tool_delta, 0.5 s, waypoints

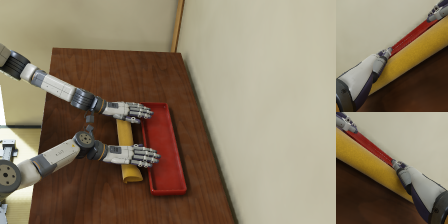R 16 1097 1059, 46 89 6, 88 -46 12, 30, tips 57 103 75, 27 143 97, 4 153 102, -18 145 98, -40 124 85. L -13 1097 1276, 46 88 6, -88 47 -12, 30, tips 56 -104 74, 27 -143 97, 4 -154 102, -18 -145 97, -40 -123 85. Base. Camera 1080, 8 61 78, 99 -13 0

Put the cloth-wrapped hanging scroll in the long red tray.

R499524447511500500499t498501500i500500500r500500500l500501499 L499475447489499500501t500500500i500501500m500501500r500500500l500500500 B500500500
